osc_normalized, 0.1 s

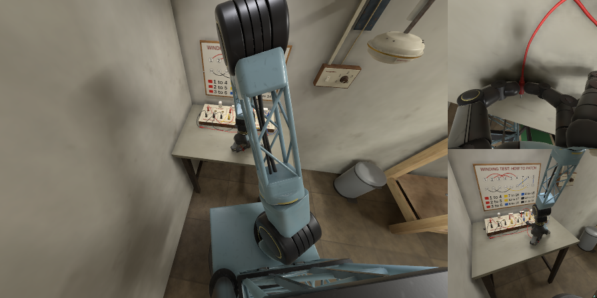R 562 7 2, 2 -8 -100, 24 -97 8, 6, tips 0 -16 155, 30 124 157, 0 13 159, -30 125 157. Base. Camera 12 195 787, 58 -7 -81, -12 -99 0

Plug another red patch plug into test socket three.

[0.004, 0.001, 0.037, 0.000, 0.000, 0.000, 1.00, 0.000, 0.023, -0.016, 0.000, 0.000, 0.000, 0.000, -0.028, -0.022, 0.000, 0.000, 0.000, 0.000, 0.000, 0.000]
